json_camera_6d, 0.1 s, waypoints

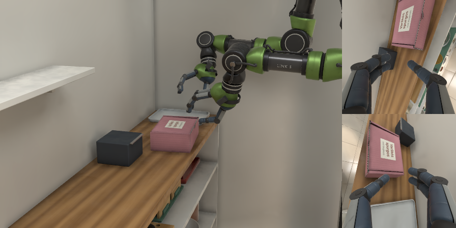R 62 -75 1669, -61 72 -34, -76 -65 1, 40, tips 0 -29 145, 12 28 147, -12 28 147. L 83 -1 1393, -68 47 57, 66 74 17, 36, tips 0 27 146, 12 -26 146, -12 -26 147. Base. Camera 534, -1 -96 -28
{"right": {"position": [0.062, -0.075, 1.669], "rotation": [0.213, -0.267, -0.940, -0.764, -0.645, 0.010], "gripper": 0.040, "thumb": [0.000, -0.029, 0.145], "index": [0.012, 0.028, 0.147], "middle": [-0.012, 0.028, 0.147]}, "left": {"position": [0.083, -0.001, 1.393], "rotation": [0.335, -0.488, 0.806, 0.656, 0.735, 0.173], "gripper": 0.036, "thumb": [0.000, 0.027, 0.146], "index": [0.012, -0.026, 0.146], "middle": [-0.012, -0.026, 0.147]}, "base": [0.000, 0.000, 0.000]}

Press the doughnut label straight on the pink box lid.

{"done": true}
